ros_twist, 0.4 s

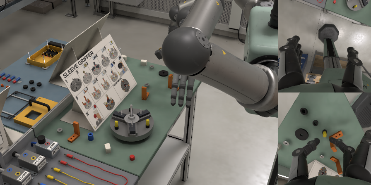R 440 -532 81, -1 1 -100, -64 77 1, 26, tips 0 -23 145, 23 102 129, 0 21 147, -23 103 129. L 311 128 440, 0 0 -100, 0 -100 0, 126, tips 0 76 145, 23 -74 147, 0 -74 147, -23 -74 147. Base. Camera 212 1094 1119, 20 -78 -59, -97 -24 -1

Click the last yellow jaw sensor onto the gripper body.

right_twist: {linear: {x: -0.001, y: -0.001, z: -0.025}, angular: {x: 0.00, y: 0.00, z: 0.00}}
right_gripper: {position: 0.026}
right_thumb: {thumb_x: 0.000, thumb_y: 0.000, thumb_z: 0.000}
right_index: {index_x: 0.000, index_y: 0.000, index_z: 0.000}
right_middle: {middle_x: 0.000, middle_y: 0.000, middle_z: 0.000}
right_ring: {ring_x: 0.000, ring_y: 0.000, ring_z: 0.000}
left_twist: {linear: {x: 0.000, y: 0.001, z: 0.000}, angular: {x: 0.00, y: 0.00, z: 0.00}}
left_gripper: {position: 0.126}
left_thumb: {thumb_x: 0.000, thumb_y: 0.000, thumb_z: 0.000}
left_index: {index_x: 0.000, index_y: 0.000, index_z: 0.000}
left_middle: {middle_x: 0.000, middle_y: 0.000, middle_z: 0.000}
left_ring: {ring_x: 0.000, ring_y: 0.000, ring_z: 0.000}
cmd_vel: {linear: {x: 0.000, y: 0.000}, angular: {z: 0.000}}
